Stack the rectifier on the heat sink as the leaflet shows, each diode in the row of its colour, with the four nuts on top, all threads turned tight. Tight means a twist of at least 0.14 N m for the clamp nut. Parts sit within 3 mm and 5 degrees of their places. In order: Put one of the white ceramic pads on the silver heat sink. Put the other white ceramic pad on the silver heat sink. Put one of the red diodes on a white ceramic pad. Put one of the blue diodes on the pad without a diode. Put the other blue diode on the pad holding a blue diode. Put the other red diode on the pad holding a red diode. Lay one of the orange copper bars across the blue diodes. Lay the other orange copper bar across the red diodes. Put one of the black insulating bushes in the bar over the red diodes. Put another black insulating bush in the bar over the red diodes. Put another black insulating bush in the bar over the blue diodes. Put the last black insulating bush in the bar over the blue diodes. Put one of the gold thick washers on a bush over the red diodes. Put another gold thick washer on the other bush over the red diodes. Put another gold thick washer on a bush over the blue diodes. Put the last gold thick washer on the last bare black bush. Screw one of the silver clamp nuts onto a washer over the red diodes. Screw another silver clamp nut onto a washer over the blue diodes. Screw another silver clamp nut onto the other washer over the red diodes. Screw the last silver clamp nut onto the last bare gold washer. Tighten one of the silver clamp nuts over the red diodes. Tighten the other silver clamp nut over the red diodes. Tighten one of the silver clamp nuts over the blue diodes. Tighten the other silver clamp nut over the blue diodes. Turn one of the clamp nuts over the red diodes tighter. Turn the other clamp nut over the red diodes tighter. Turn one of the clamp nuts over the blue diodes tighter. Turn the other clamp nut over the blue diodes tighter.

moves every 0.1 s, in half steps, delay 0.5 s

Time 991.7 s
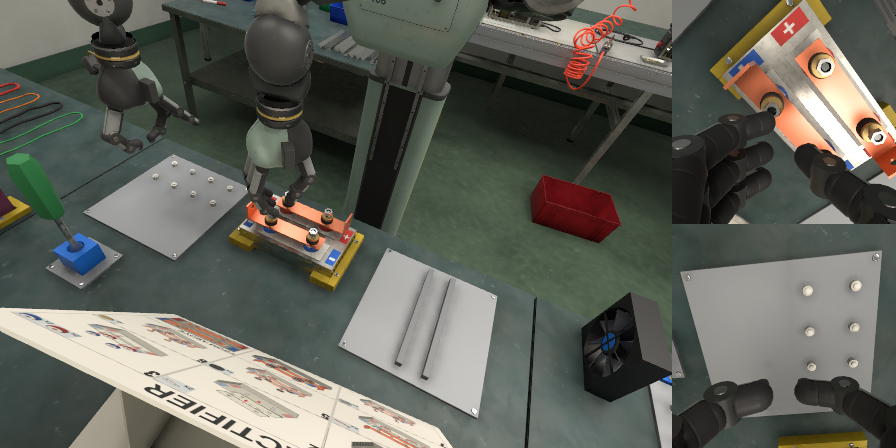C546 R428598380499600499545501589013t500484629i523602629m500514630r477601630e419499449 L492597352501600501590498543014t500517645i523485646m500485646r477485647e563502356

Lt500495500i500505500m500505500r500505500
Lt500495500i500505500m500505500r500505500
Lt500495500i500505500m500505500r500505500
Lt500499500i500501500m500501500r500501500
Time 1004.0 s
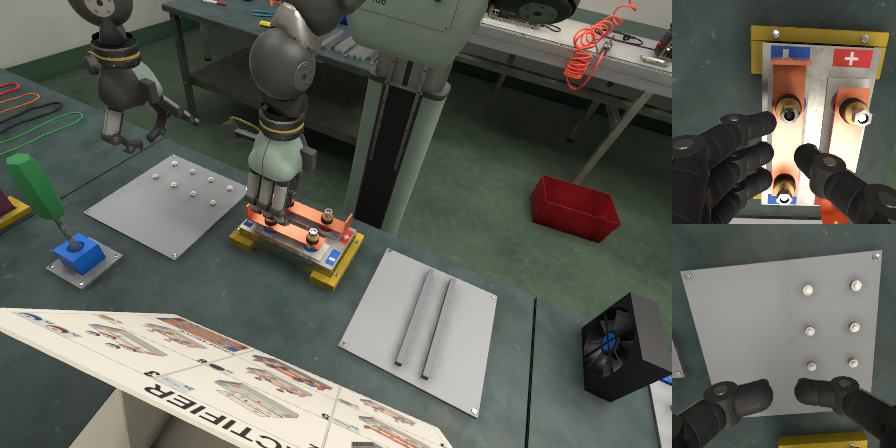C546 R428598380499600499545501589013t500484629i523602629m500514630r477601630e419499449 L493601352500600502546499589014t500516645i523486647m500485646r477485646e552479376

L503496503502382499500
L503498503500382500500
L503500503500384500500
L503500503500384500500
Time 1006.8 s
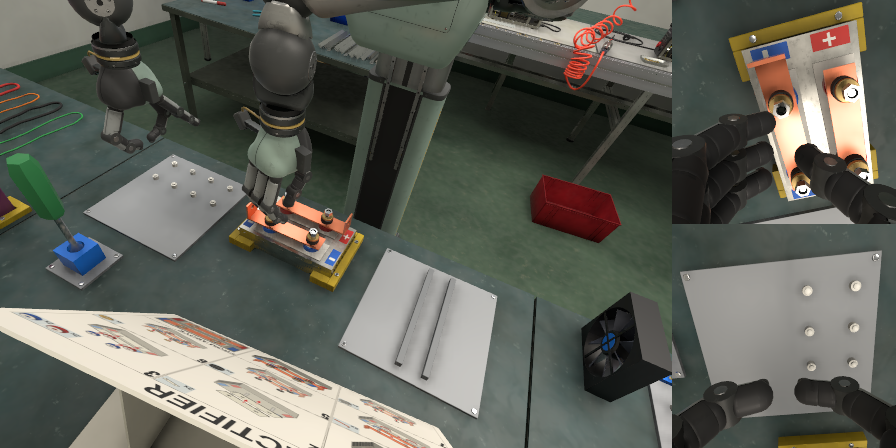C546 R428598380499600499545501589013t500484629i523602629m500514630r477601630e419499449 L493600352500600502562499578014t500517645i523485647m500485646r477485646e564506354

Lt500496500i500505500m500505500r500505500
Lt500496500m500504500
L503498501500506500500t500496500m500503500
L503498501500518500500t500498499i500502499m500502499
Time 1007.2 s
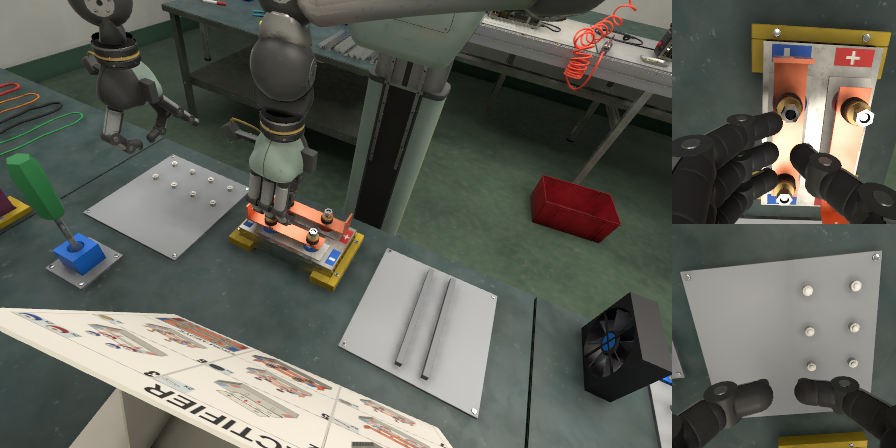C546 R428598380499600499545501589013t500484629i523602629m500514630r477601630e419499450 L493602352500600502546499589006t500513645i523490647m500489646r477490647e564509354

L501498502500556500500t500494497i500504498m500504498r500503498
L502498504500596500500t500497498i500502499m500503498r500502499e488476512
L503498503498612501500t500497499m500503499
L503498501498614501500
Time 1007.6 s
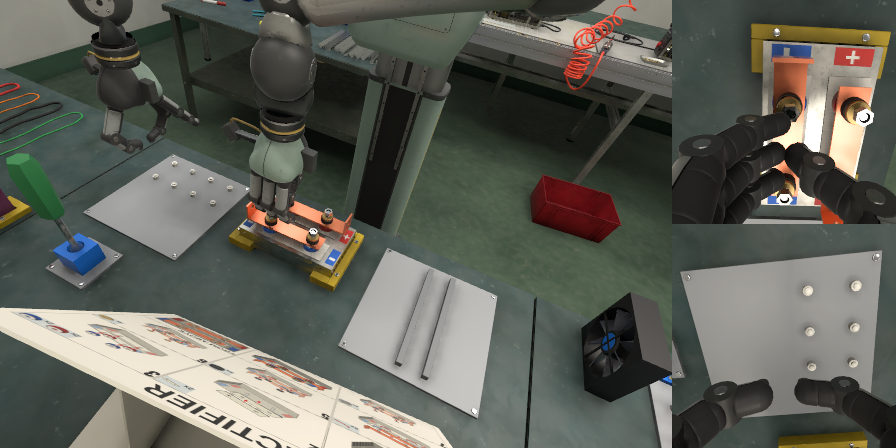C546 R428598380499600499545501589013t500484629i523602629m500514630r477601630e419499450 L493602352500600502546499589000t500510645i523495647m500494647r477495647e564509354

L503498501500616500500e486470517
L503498503500618500500
L503498503500618500500
L502498504500616500500e485468522
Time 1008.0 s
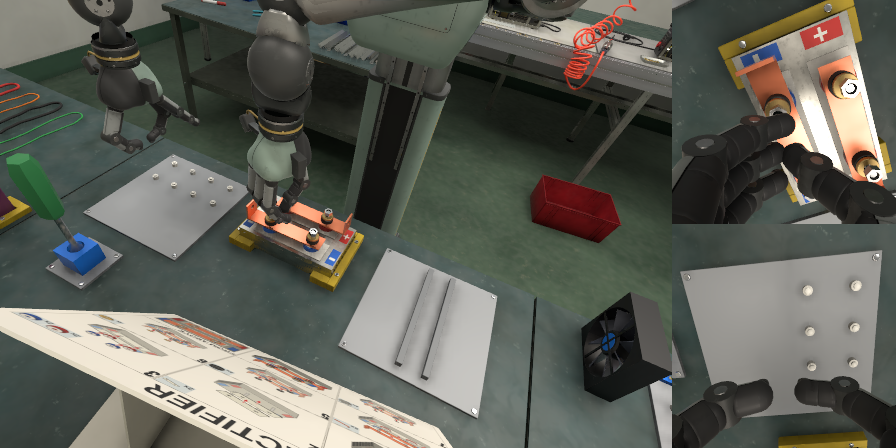C546 R428598380499600499545501589013t500484629i523602629m500514630r477601630e419499450 L493602352501600502585498553000t500508644i523498646m500493647r477497645e563506355

L501498502500616500500
L503496501498616501500
L503496503498618501500
L505498502500618500500e487468525
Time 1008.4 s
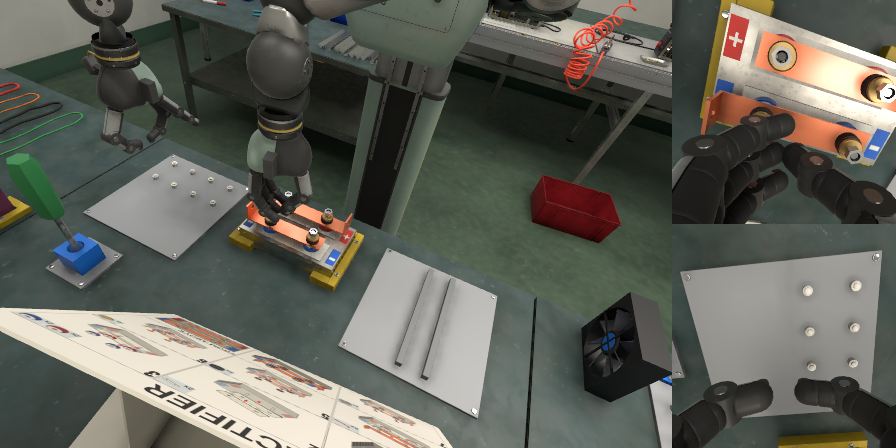C546 R428598380499600499545501589013t500484629i523602629m500514630r477601630e419499449 L493602353502600501598499479000t500508644i523498646m500493647r477497646e561499358

L504498500500614500500
L503498501500614500500
L503498501500614500500e493486514
L504498500500612500500e498494505
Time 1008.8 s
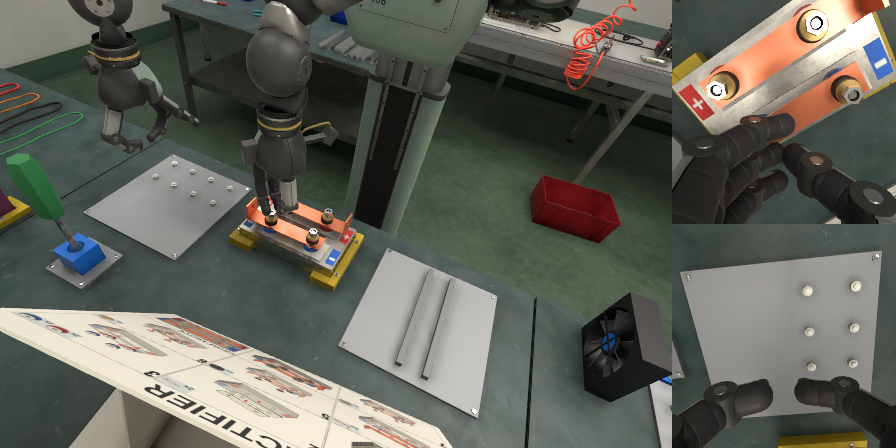C546 R428598380499600499545501589013t500484629i523602629m500514630r477601630e419499449 L493601353502600499535498406000t500508644i523498646m500493647r477498646e558492363

L504500500498614501500e499498503
L503500501499610503500e500500500
L503498501500608500500e500502500
L502496499500612500500e496500502
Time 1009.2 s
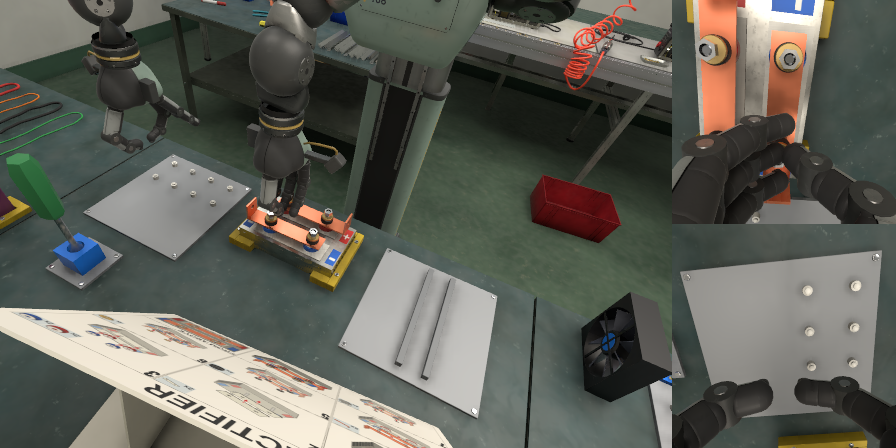C546 R428598380499600499545501589013t500484629i523602629m500514630r477601630e419499449 L493601353501600498459499409000t500508644i523498646m500493647r477498646e556485368

L502498499500614500500e496500502
L504498498498612501500e499504498
L503500501498612501500e497506499
L503498501500612500500e496504502
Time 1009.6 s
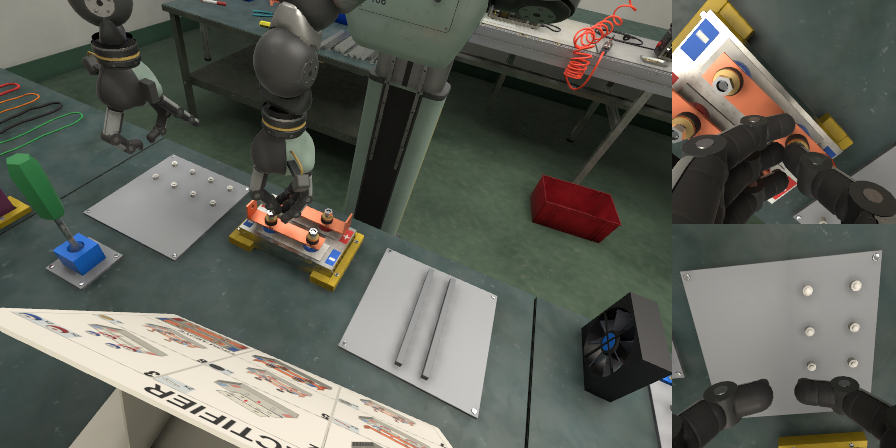C546 R428598380499600499545501589013t500484629i523602629m500514630r477601630e419499449 L493602353499600499402499480000t500508644i523498646m500493647r477498646e556483369

L503498501500610500500e494504501
L501498502500612500500
L501498502498614501500t500499499i500499500m500503499r500499500
L503498501498616501500t500502500i500495501m500499499r500495501
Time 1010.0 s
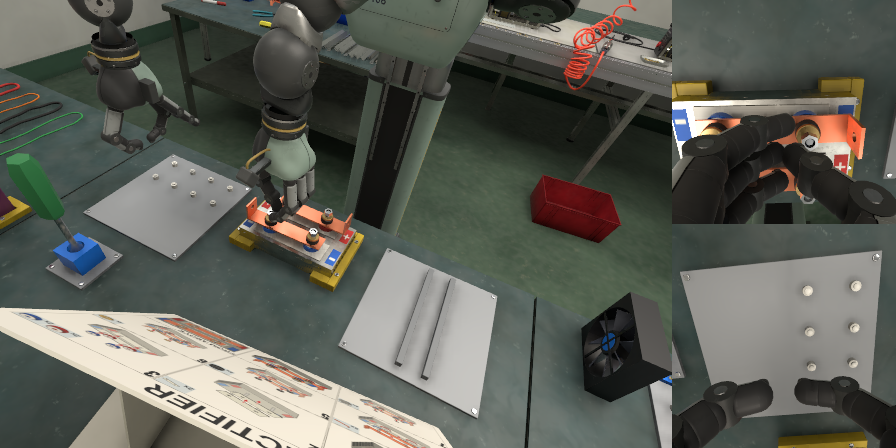C546 R428598380499600499545501589013t500484629i523602629m500514630r477601630e419499449 L493602352499600500415499552000t500508644i523498646m500493647r477498646e556483369

L503498501500592500500t500507500i500489501m500494499r500490501e486498517
L503498501500548500500t500508501i500488501m500492500r500489501
L503498501500512500500
Lt500504500
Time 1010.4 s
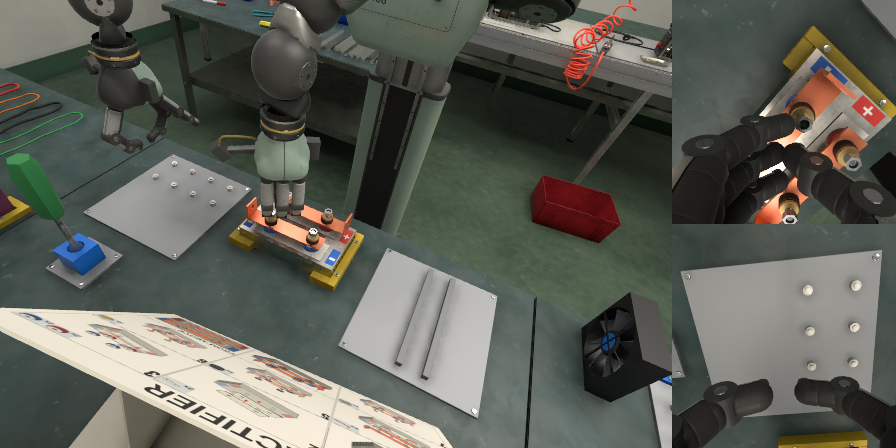C546 R428598380499600499545501589013t500484629i523602629m500514630r477601630e419499449 L493602352499600501482498598000t500508644i523498646m500493647r477498646e555482371

hold
L503496501501476502500e510514478
L504490500501430502500e525522461
L506488499500394500500e533536449
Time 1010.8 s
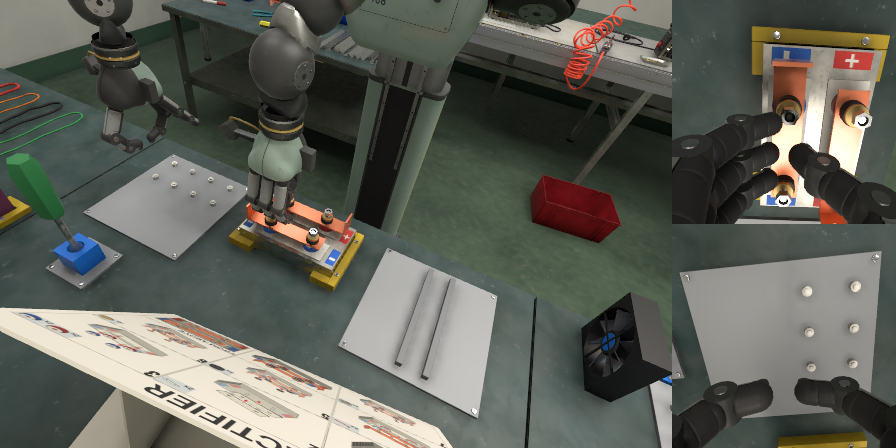C546 R428598380499600499545501589013t500484629i523602629m500514630r477601630e419499449 L493602352500600501546499589008t500514645i523488647m500488646r477488646e552480375

L504488500500382500500e533550445
L504490500500384500500e525546457
L505494502502384499500
L503496503502382499500
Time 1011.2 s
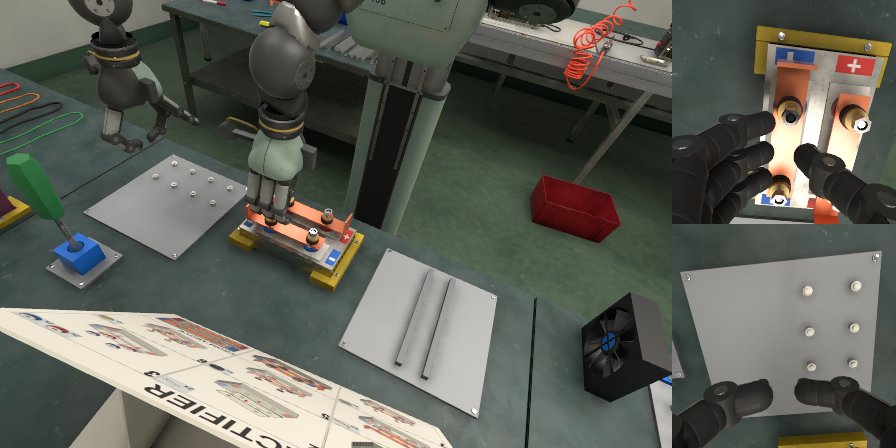C546 R428598380499600499545501589013t500484629i523602629m500514630r477601630e419499449 L493601353499600502533499594013t500516645i523485647m500485647r477485647e553480373

L503498503500380500500
L503500503500384500500
L503500501500384500500
L503500501500384500500e495526493
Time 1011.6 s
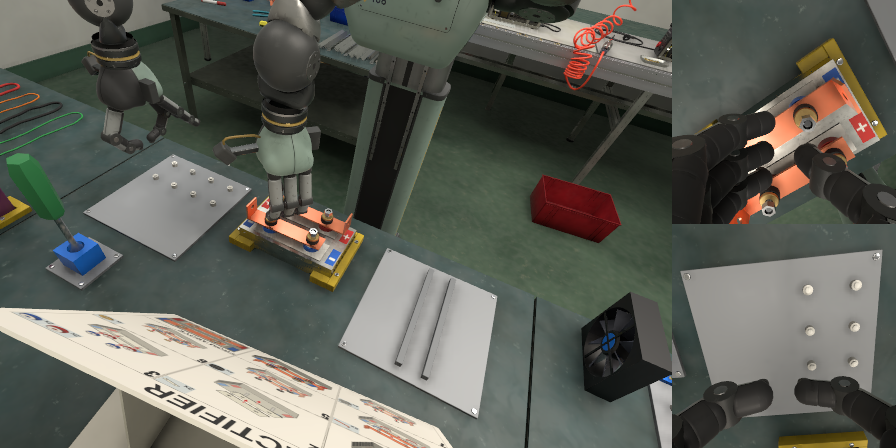C546 R428598380499600499545501589013t500484629i523602629m500514630r477601630e419499449 L493599352498600501448499586013t500516645i523485647m500485647r477485647e561488363

L503498503500388500500
L502498504500386500500e496522495
L503500501500384500500
L503498501500382500500e493516499
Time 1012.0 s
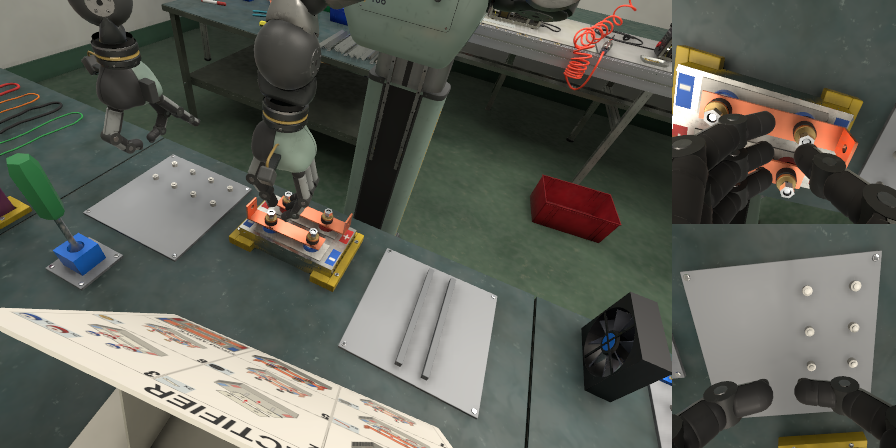C546 R428598380499600499545501589013t500484629i523602629m500514630r477601630e419499449 L493599353498600499401499511013t500516645i523485647m500485647r477485647e564496358

L503498501502382499500e492510501
L501498502500384500500e491504504
L501500502500384500500e491504504
L503498501500382500500e493496505
